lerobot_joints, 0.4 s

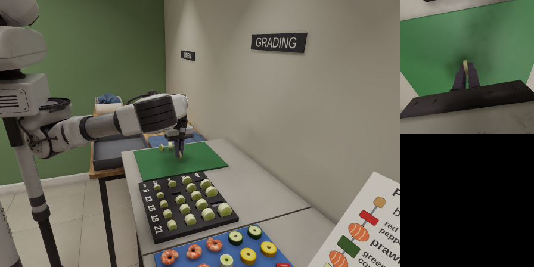R joints 42 108 -94 114 -75 79 154, 670 117 44, 0 0 -100, -100 -10 0, 7. Torso joints 635. Base. Camera 408 -770 492, 35 87 -36, 93 -36 3
{"j1.pos": 42.4, "j2.pos": 108.1, "j3.pos": -93.8, "j4.pos": 114.5, "j5.pos": -74.7, "j6.pos": 79.4, "j7.pos": 154.5, "grip.pos": 7, "t1.pos": 635.4, "forward.pos": 0.0, "left.pos": 0.0, "turn_left.pos": 0.0}

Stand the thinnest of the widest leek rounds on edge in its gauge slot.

{"j1.pos": 50.5, "j2.pos": 108.0, "j3.pos": -87.3, "j4.pos": 113.7, "j5.pos": -72.4, "j6.pos": 85.4, "j7.pos": 123.0, "grip.pos": 5, "t1.pos": 635.4, "forward.pos": 0.0, "left.pos": -0.2, "turn_left.pos": 0.0}
